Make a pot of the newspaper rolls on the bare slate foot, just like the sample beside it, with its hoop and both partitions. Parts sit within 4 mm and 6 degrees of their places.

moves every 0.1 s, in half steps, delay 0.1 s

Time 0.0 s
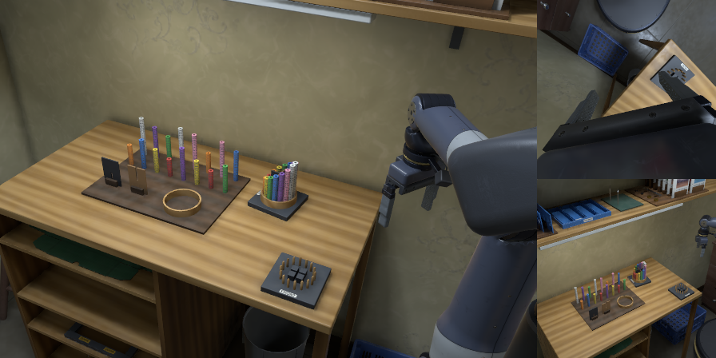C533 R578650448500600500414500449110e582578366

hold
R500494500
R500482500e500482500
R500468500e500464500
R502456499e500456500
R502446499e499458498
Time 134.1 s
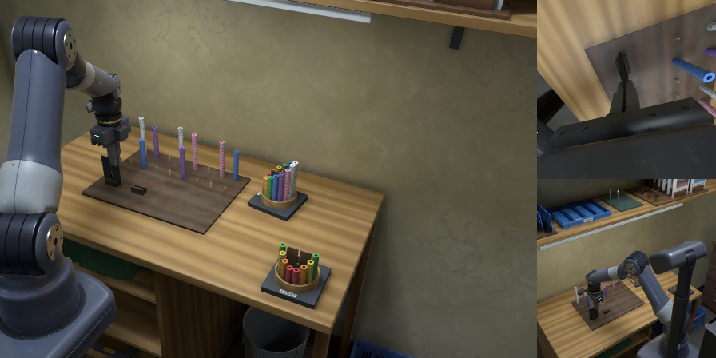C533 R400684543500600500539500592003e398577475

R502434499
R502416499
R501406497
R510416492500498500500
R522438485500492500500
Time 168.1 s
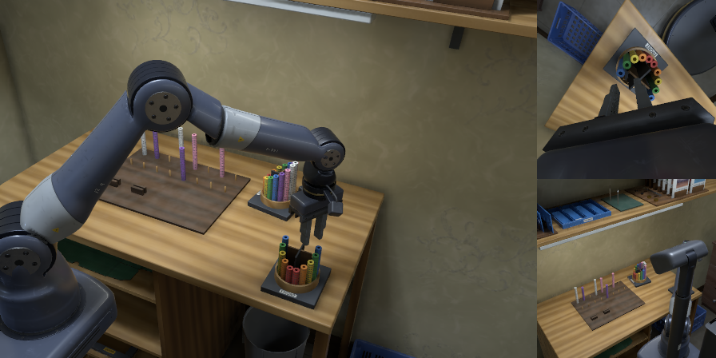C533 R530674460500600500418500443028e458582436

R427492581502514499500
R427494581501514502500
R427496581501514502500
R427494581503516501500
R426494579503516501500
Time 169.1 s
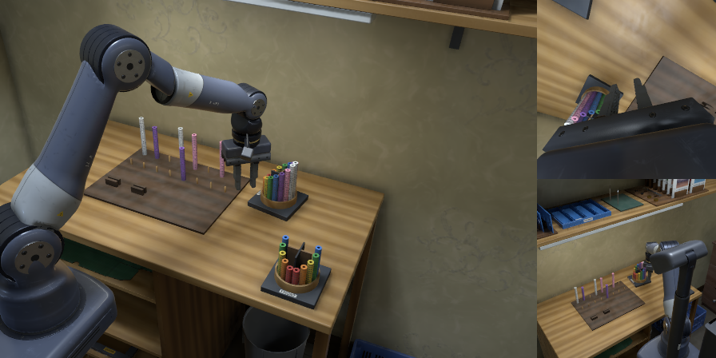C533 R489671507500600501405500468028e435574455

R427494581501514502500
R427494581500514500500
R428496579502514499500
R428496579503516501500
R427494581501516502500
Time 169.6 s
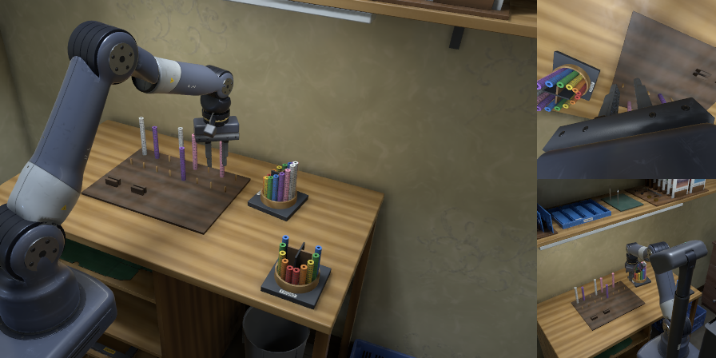C533 R469670529501600502402501482028e427576465

R428494579501514502500
R428494579502514499500
R428496579502514499500
R428496579501514502500
R428494579501514502500
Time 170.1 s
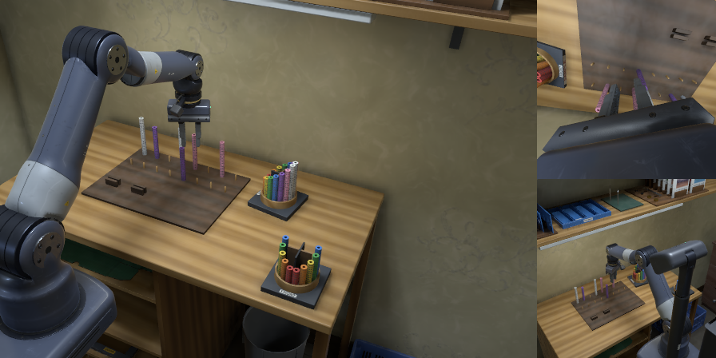C533 R449669552501600502400501496028e420584478

R428494579503514501500
R430496578503514501500
R428500579502514499500
R430504578502512499500
R435506569501508502500
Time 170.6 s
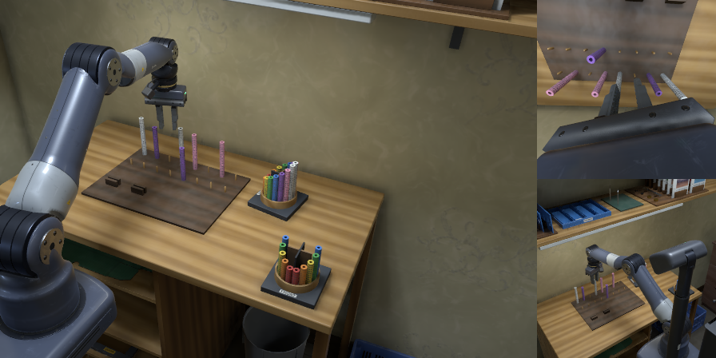C533 R429668574501600503400501509028e411600493

R450510557501506502500
R469516534502504499500
R486520514502502499500
R497510503
hold
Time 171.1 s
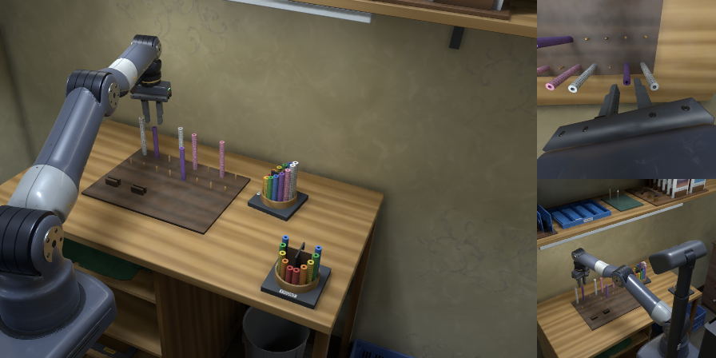C533 R420673585501600503401501514028e408613500

R501498497
hold
hold
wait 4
R503498497
hold
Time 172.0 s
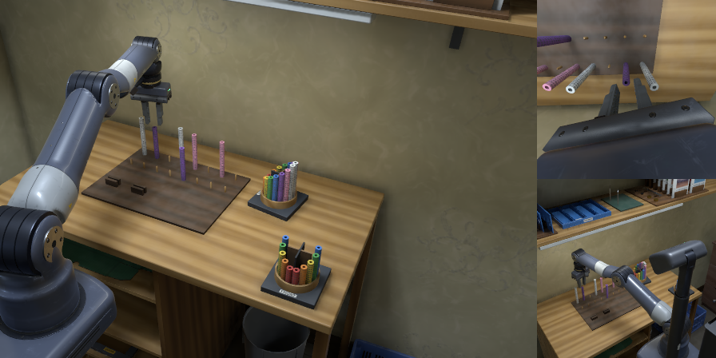C533 R420673585501600503401501514028e408612500

hold
hold
R501508497
R500520496
R500524496
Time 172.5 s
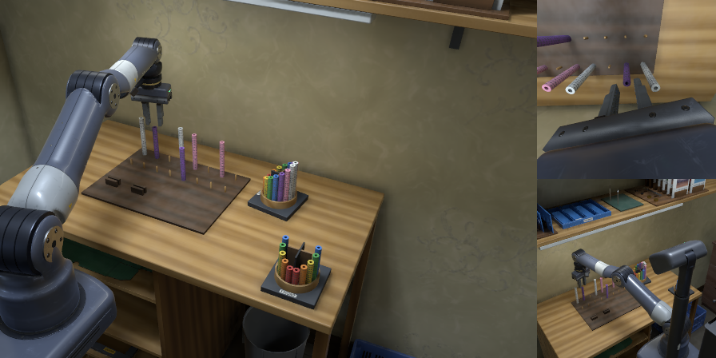C533 R420675585501600503401501514028e408612500

R501520497
R501512497
hold
R501498497
R501498497500500500483
hold
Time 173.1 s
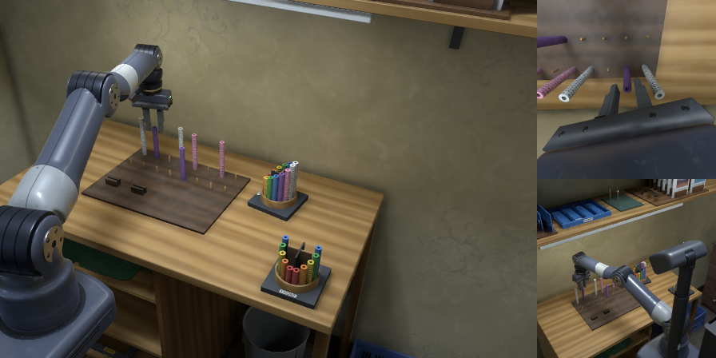C533 R420678585501600503401501514028e408613500

hold
hold
R501496497
R501482497
R501468497
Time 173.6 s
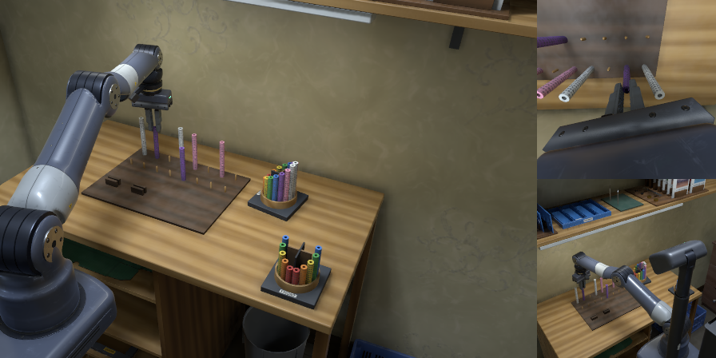C533 R420678585501600503401501514013e408613500

R501460497
R503458497
R512442487
R523424476
R531412466
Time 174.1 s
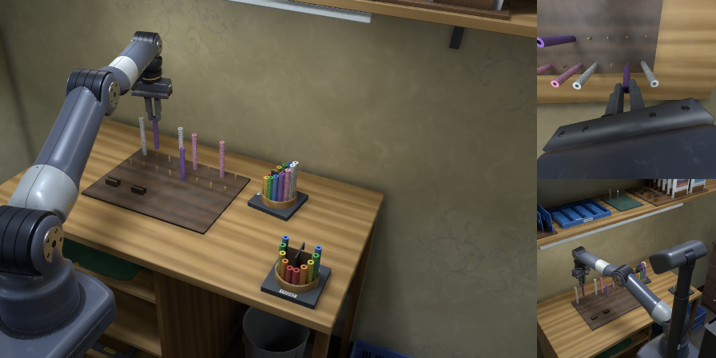C533 R422665583501600503401501514013e409607497

R537410459500502500500
R549424446
R561444432
R568468423500502500500
R573486419
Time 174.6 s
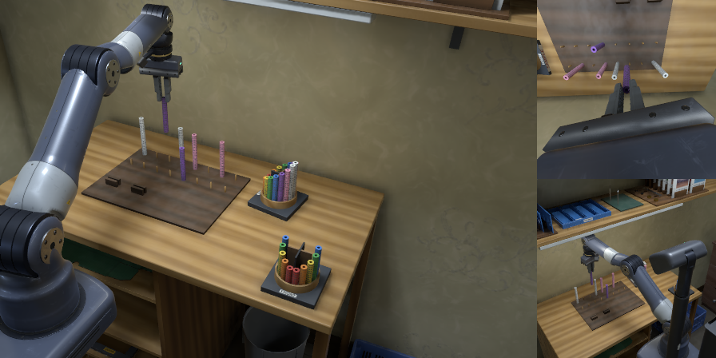C533 R433647571501600503401501515013e414593488

R575496418500502500500
R576496420
R575496418
R574496416500502500500
R573496419
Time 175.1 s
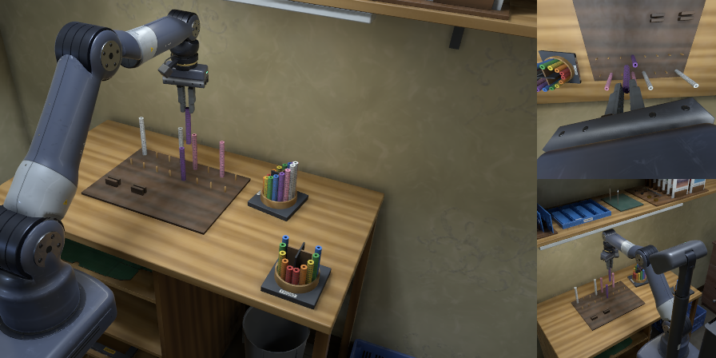C533 R455645547501600503401500516013e421576468

R575496418
R575496418497502499500
R574496421
R575496418500502500500
R573496419500502500500
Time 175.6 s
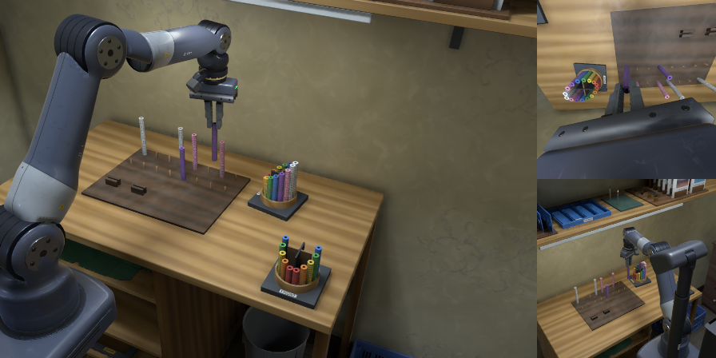C533 R475645525501600503402500518013e427570456

R575496418
R573496419499502498500
R573498419
R573498419500502500500
R575498418
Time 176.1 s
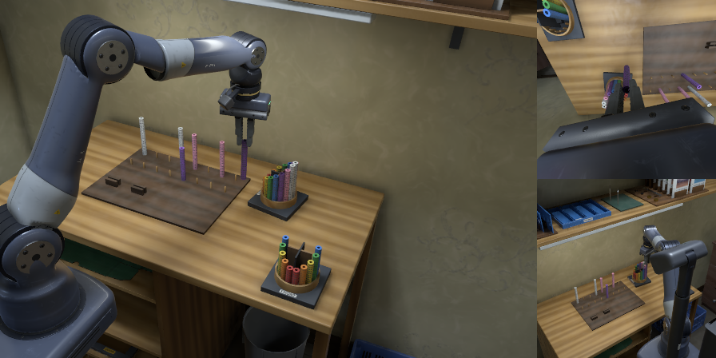C533 R496644503501600503402500519013e434569447

R573498419
R571498420499502498500
R571496420
R573496419500502500500
R573500419
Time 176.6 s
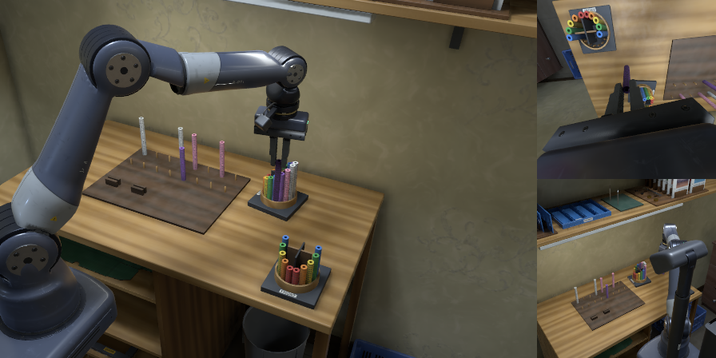C533 R514644483501600503402500520013e441571441

R570514422497502499500
R564532429497502499500
R550560443500502500500
R537582457
R522582474
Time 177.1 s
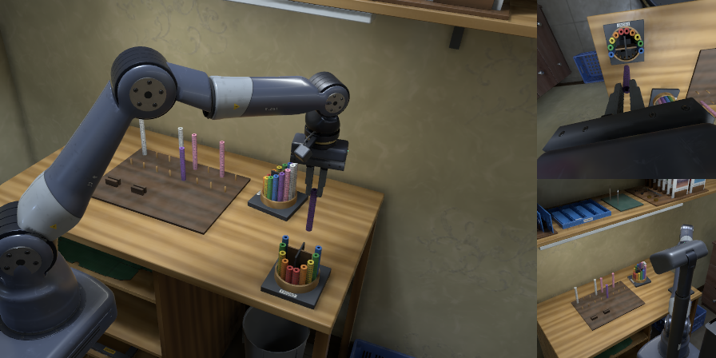C533 R533653463500600503403499522013e456580435

R513568484
R505548491
R500530496
R497514499
hold
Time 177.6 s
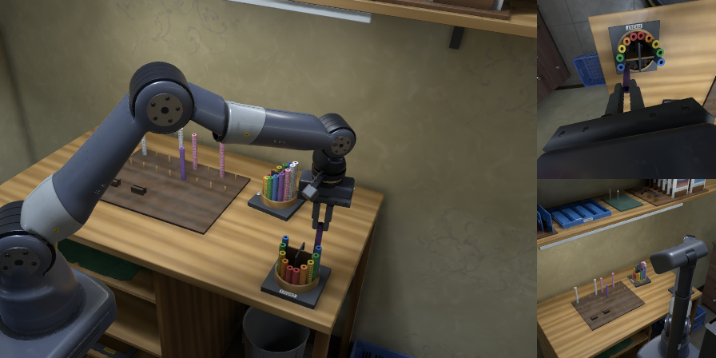C533 R536668460500600503403500522013e460583435

hold
hold
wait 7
R496498501
hold
hold
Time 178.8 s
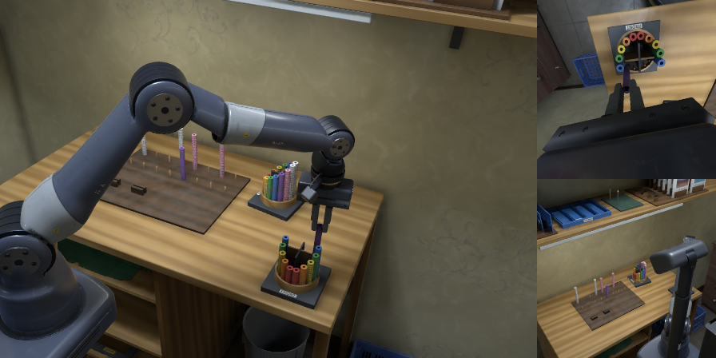C533 R536668460500600503403500522013e459583435

hold
R498502490
R498508484
R498510486
R499512492
R499512496
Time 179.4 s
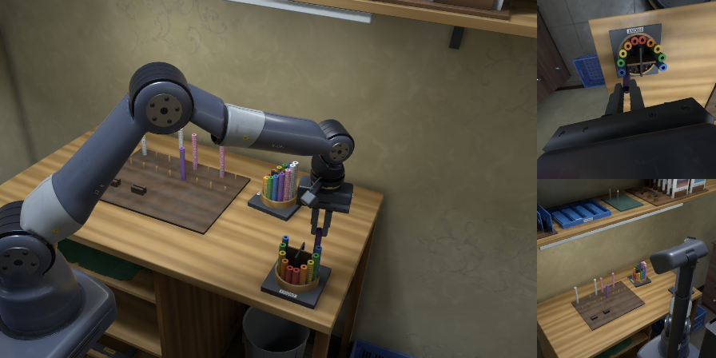C533 R535670458500600503403500522013e459583434

R497512499
hold
hold
hold
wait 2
R498512501
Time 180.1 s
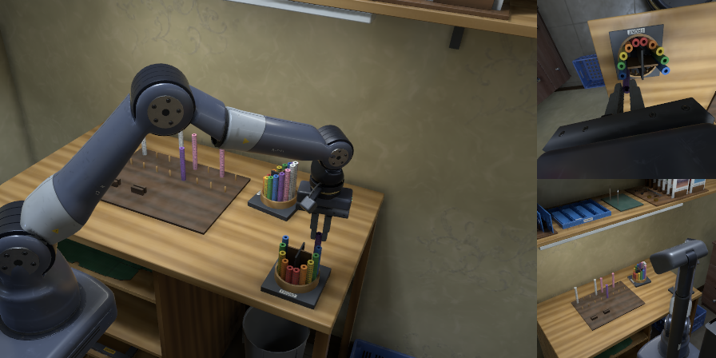C533 R535672457500600503403500522013e460583434

R498522501
R497522499
R497514499
hold
R498502501500502500515
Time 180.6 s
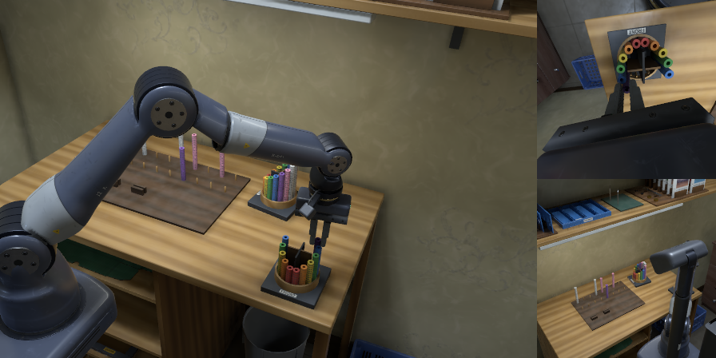C533 R535677457501600503403500522013e461585434

hold
R497502499500500500500
R499502498
R499498498
R498484501
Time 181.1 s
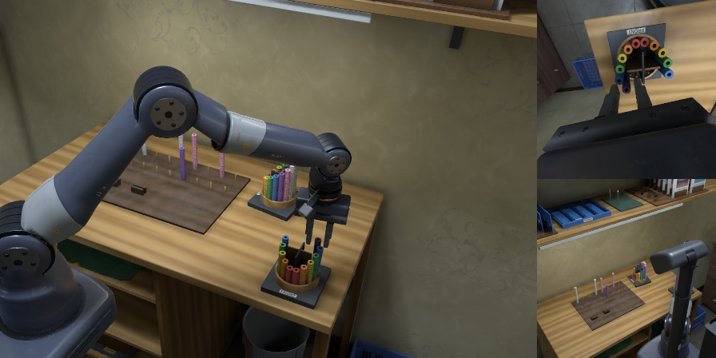C533 R535677457501600503403500523028e461585434

R494472507
R477470524
R455476544
R441484563500502500500
R430492573
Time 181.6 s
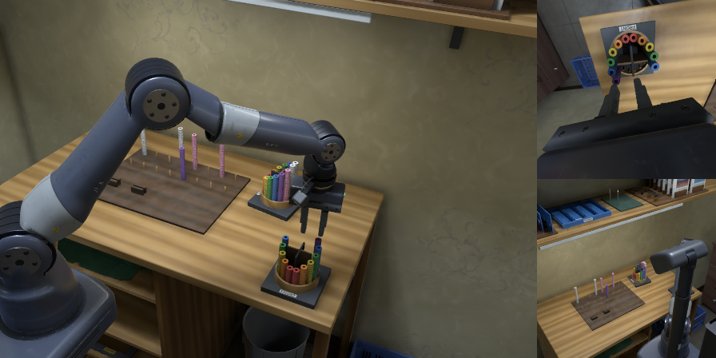C533 R529671464501600503403500523028e454579437

R427496577498502501500
R427496577
R428496579500502500500
R427496577500504500500
R427496575
